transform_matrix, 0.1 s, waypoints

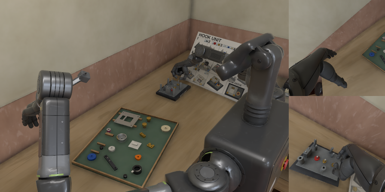R 585 -547 58, 2 22 -98, 100 -1 2, 5, tips 18 32 107, 18 62 108, 6 43 74, -10 40 66, -21 40 59. L 480 332 326, 0 0 -100, -100 0 0, 96, tips 15 12 123, 21 -106 124, 4 -106 125, -13 -107 122, -28 -104 102. Base. Camera -129 634 845, 53 -65 -55, -78 -63 -1
right matrix: 0.002 1.000 0.025 0.585 0.975 -0.008 0.221 -0.547 0.221 0.024 -0.975 0.058; gripper: 0.005; thumb: 0.018 0.032 0.107; index: 0.018 0.062 0.108; middle: 0.006 0.043 0.074; ring: -0.010 0.040 0.066; little: -0.021 0.040 0.059
left matrix: -0.001 -1.000 -0.001 0.480 -1.000 0.001 0.000 0.332 0.000 0.001 -1.000 0.326; gripper: 0.096; thumb: 0.015 0.012 0.123; index: 0.021 -0.106 0.124; middle: 0.004 -0.106 0.125; ring: -0.013 -0.107 0.122; little: -0.028 -0.104 0.102
base: 0.000 0.000 0.000

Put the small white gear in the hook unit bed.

right matrix: 0.003 1.000 0.019 0.583 0.977 -0.007 0.212 -0.498 0.212 0.017 -0.977 0.091; gripper: 0.020; thumb: 0.016 0.022 0.107; index: 0.017 0.072 0.107; little: -0.022 0.040 0.058
left matrix: 0.001 -1.000 -0.001 0.480 -1.000 -0.001 0.001 0.332 -0.001 0.001 -1.000 0.326
